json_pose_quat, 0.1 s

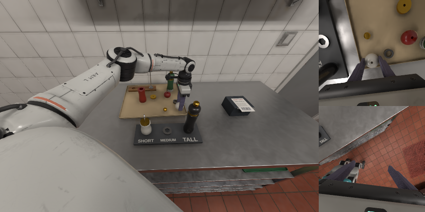R 396 -351 324, 0 0 -100, 0 -100 0, 128. L 617 237 41, 0 0 -100, 78 62 0, 51. Base. Head 36 43. Camera 138 49 504, 59 43 -68, 59 -81 0
{"right": {"position": [0.396, -0.351, 0.324], "rotation": [0.000, -1.000, 0.000, 0.000], "gripper": 0.128}, "left": {"position": [0.617, 0.237, 0.041], "rotation": [0.002, 0.433, 0.901, 0.001], "gripper": 0.051}, "base": [0.000, 0.000, 0.000], "head": [0.625, 0.752]}

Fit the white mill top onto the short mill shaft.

{"left": {"position": [0.593, 0.239, 0.073], "rotation": [0.000, 0.495, 0.869, -0.003], "gripper": 0.041}}
